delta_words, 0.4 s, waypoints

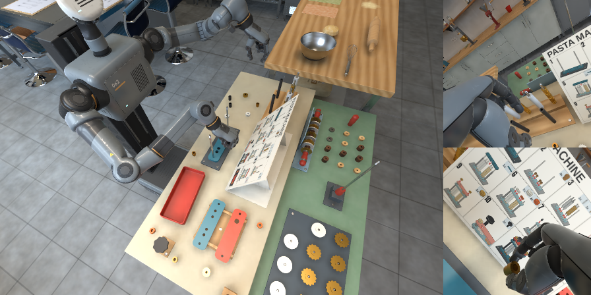R -7 746 481, -5 99 -12, 96 1 -28, 5, tips 17 32 124, 25 63 124, 6 45 63, -14 43 57. L 128 530 793, 0 100 0, -98 0 20, 19, tips 17 -21 123, 26 -71 125, 6 -44 75, -13 -40 67. Base. Camera 857, -4 85 53, 100 5 0

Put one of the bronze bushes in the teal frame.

R left 23 down 28 away 37 cw 5 close 5t502507498i500494498m500500500r500500501 L right 0 close 1t500500500i500500500m500500500r500500499 B500500500
